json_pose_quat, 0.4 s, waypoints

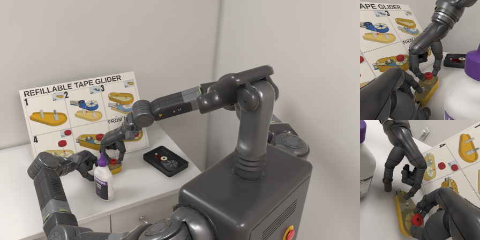R 587 -94 40, 0 0 -100, 83 56 0, 21, tips 15 27 125, 24 63 126, 6 62 126, -10 40 66, -21 39 60. L 578 -16 29, -28 -51 -81, -59 76 -28, 19, tips 15 -23 124, 15 -71 125, 6 -44 74, -10 -40 66, -21 -39 60. Camera -331 612 894, 56 -65 -51, -73 -68 5
{"right": {"position": [0.587, -0.094, 0.040], "rotation": [0.002, -0.468, -0.884, -0.001], "gripper": 0.021, "thumb": [0.015, 0.027, 0.125], "index": [0.024, 0.063, 0.126], "middle": [0.006, 0.062, 0.126], "ring": [-0.010, 0.040, 0.066], "little": [-0.021, 0.039, 0.060]}, "left": {"position": [0.578, -0.016, 0.029], "rotation": [0.216, 0.273, -0.912, 0.216], "gripper": 0.019, "thumb": [0.015, -0.023, 0.124], "index": [0.015, -0.071, 0.125], "middle": [0.006, -0.044, 0.074], "ring": [-0.010, -0.040, 0.066], "little": [-0.021, -0.039, 0.060]}}

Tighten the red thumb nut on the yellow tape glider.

{"right": {"rotation": [0.003, -0.518, -0.855, -0.001], "gripper": 0.004, "thumb": [0.016, 0.046, 0.119], "index": [0.023, 0.055, 0.123], "middle": [0.006, 0.054, 0.122], "ring": [-0.010, 0.040, 0.063], "little": [-0.020, 0.039, 0.057]}, "left": {"position": [0.577, -0.016, 0.022], "rotation": [0.219, 0.275, -0.913, 0.208], "gripper": 0.018, "thumb": [0.015, -0.023, 0.125], "index": [0.015, -0.068, 0.126], "middle": [0.005, -0.044, 0.074], "little": [-0.022, -0.039, 0.060]}}
